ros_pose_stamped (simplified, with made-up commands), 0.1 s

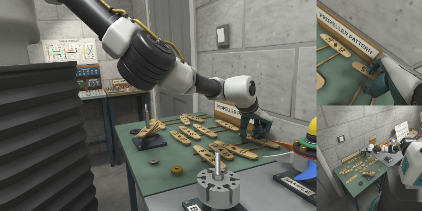R 402 -610 26, 11 13 -98, 80 -61 1, 42, tips 15 19 125, 24 76 126, 6 75 126, -10 40 66, -22 39 59. Base. Camera -356 -632 322, 88 43 -22, 42 -90 -7
pose: {position: {x: 0.4017, y: -0.6101, z: 0.0261}, orientation: {x: -0.893, y: -0.442, z: -0.080, w: 0.035}}
gripper: {position: 0.0415}
thumb: {thumb_x: 0.0147, thumb_y: 0.0191, thumb_z: 0.1248}
index: {index_x: 0.0238, index_y: 0.0761, index_z: 0.1257}
middle: {middle_x: 0.0063, middle_y: 0.0751, middle_z: 0.1256}
ring: {ring_x: -0.0098, ring_y: 0.0402, ring_z: 0.0658}
little: {little_x: -0.0215, little_y: 0.0388, little_z: 0.0594}
base: {forward: 0.0000, left: 0.0000, turn_left: 0.000}

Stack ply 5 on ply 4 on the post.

pose: {position: {x: 0.3912, y: -0.6032, z: 0.0232}, orientation: {x: -0.893, y: -0.441, z: -0.077, w: 0.039}}
gripper: {position: 0.0405}
thumb: {thumb_x: 0.0145, thumb_y: 0.0189, thumb_z: 0.1248}
index: {index_x: 0.0235, index_y: 0.0745, index_z: 0.1259}
middle: {middle_x: 0.0062, middle_y: 0.0747, middle_z: 0.1255}
ring: {ring_x: -0.0098, ring_y: 0.0405, ring_z: 0.0654}
little: {little_x: -0.0213, little_y: 0.0388, little_z: 0.0594}
base: {forward: -0.0001, left: -0.0001, turn_left: 0.000}
